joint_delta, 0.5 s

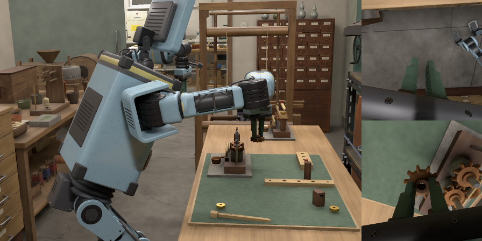R joints 128 31 -99 92 -81 86 -34, 539 -146 155, 0 0 -100, -100 -8 0, 23. L joints 153 67 -107 114 109 -99 0, 428 348 262, 0 0 -100, -73 -69 0, 14. Torso joints 399. Base. Camera -459 -1705 671, 38 89 -24, 92 -40 -3

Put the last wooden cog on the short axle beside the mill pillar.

R544388536489551534755477 L500499500500500500501500
